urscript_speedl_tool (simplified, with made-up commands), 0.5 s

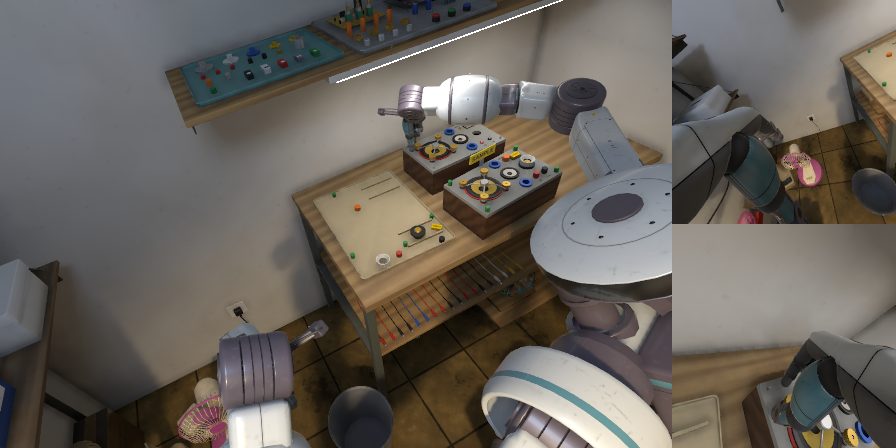R 162 804 1220, 0 100 -1, 34 1 94, 17, tips 21 31 154, 23 83 155, 9 54 93. L -233 652 307, 0 100 0, 69 0 -72, 119, tips 21 14 152, 30 -130 154, 6 -130 154. Base. Camera 944, -11 69 72, 99 16 0

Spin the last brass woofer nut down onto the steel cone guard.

right: speedl(in_tool([-0.039, -0.003, -0.001, 0.00, 0.00, 0.00]), a=5)
right: rq_move(223)
right: set_thumb([0.000, 0.000, 0.000])
right: set_index([0.000, 0.000, 0.000])
right: set_middle([0.000, 0.000, 0.000])
left: speedl(in_tool([0.000, 0.000, 0.000, 0.00, 0.00, 0.00]), a=5)
left: rq_move(0)
left: set_thumb([0.000, 0.000, 0.000])
left: set_index([0.000, 0.000, 0.000])
left: set_middle([0.000, 0.000, 0.000])
set_base([0.000, 0.000, -0.003])
